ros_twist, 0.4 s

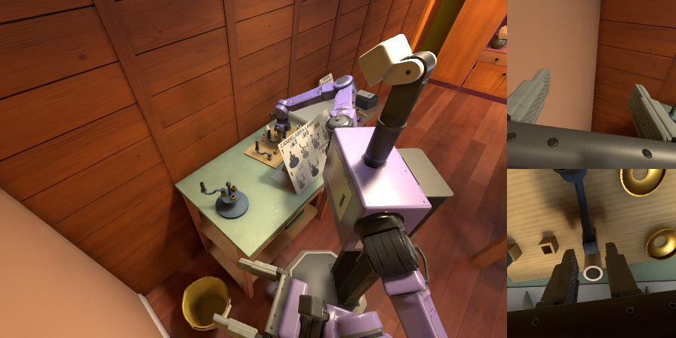R 250 -632 86, -2 2 -100, -60 -80 0, 34. L 433 363 546, 94 -34 -7, -35 -93 -13, 94. Base. Camera 380 496 1001, 3 -69 -72, -100 -1 -4

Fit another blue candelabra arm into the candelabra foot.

right_twist: {linear: {x: 0.001, y: 0.001, z: -0.068}, angular: {x: 0.00, y: 0.00, z: 0.00}}
right_gripper: {position: 0.034}
left_twist: {linear: {x: 0.000, y: 0.000, z: 0.000}, angular: {x: 0.00, y: 0.00, z: 0.00}}
left_gripper: {position: 0.094}
cmd_vel: {linear: {x: 0.000, y: 0.000}, angular: {z: 0.000}}
